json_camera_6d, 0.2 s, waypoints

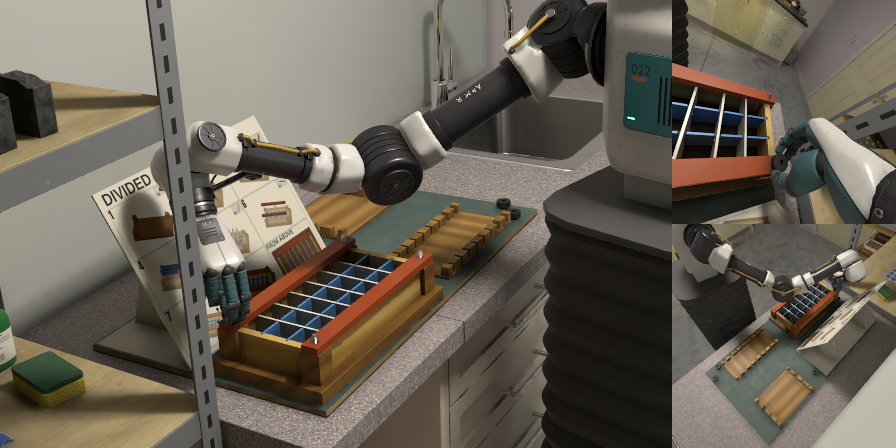R -152 123 1537, 6 92 39, 44 32 -84, 22, tips 15 27 125, 24 64 125, 6 62 125, -10 40 66, -21 39 59. Base. Camera 815, -6 -92 -39
{"arm": {"position": [-0.152, 0.123, 1.537], "rotation": [0.895, -0.223, 0.387, 0.443, 0.325, -0.836], "gripper": 0.022, "thumb": [0.015, 0.027, 0.125], "index": [0.024, 0.064, 0.125], "middle": [0.006, 0.062, 0.125], "ring": [-0.010, 0.040, 0.066], "little": [-0.021, 0.039, 0.059]}, "base": [0.000, 0.000, 0.000]}

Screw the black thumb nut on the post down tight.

{"arm": {"position": [-0.152, 0.122, 1.537], "rotation": [0.897, -0.223, 0.383, 0.439, 0.328, -0.836], "gripper": 0.021, "thumb": [0.015, 0.029, 0.125], "index": [0.023, 0.065, 0.125], "middle": [0.007, 0.062, 0.125], "ring": [-0.010, 0.040, 0.066], "little": [-0.021, 0.039, 0.059]}, "base": [0.000, 0.000, 0.000]}
